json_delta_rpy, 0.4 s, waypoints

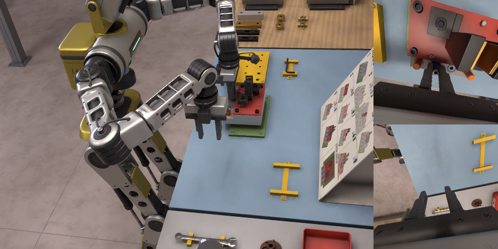R 394 -281 1079, 0 0 -100, 100 1 0, 40. L 396 58 961, -1 0 -100, 0 -100 0, 15. Base. Camera 670 -1291 2017, -24 72 -65, 97 22 -12

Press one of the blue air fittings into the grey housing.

{"right": {"position": {"x": 0.5, "y": 0.4, "z": -0.1}}, "left": {"position": {"x": -1.7, "y": 0.8, "z": -1.6}, "rotation": {"roll": 0.1, "pitch": -0.1, "yaw": 0.1}, "grip": 0.00}}
